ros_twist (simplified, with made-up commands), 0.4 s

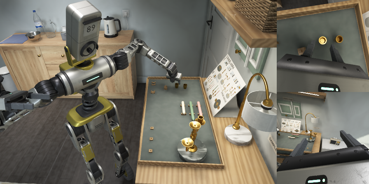R 260 -298 521, 69 72 -7, 69 -63 36, 110. L 94 689 78, -16 48 -86, 95 32 1, 50. Base. Camera 992 -391 983, -64 50 -58, 64 76 -6

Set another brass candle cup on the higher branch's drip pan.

right_twist: {linear: {x: 0.000, y: 0.000, z: 0.000}, angular: {x: 0.00, y: 0.00, z: 0.00}}
right_gripper: {position: 0.110}
left_twist: {linear: {x: -0.018, y: 0.039, z: -0.076}, angular: {x: -0.02, y: 0.01, z: 0.00}}
left_gripper: {position: 0.050}
cmd_vel: {linear: {x: 0.000, y: 0.000}, angular: {z: 0.000}}
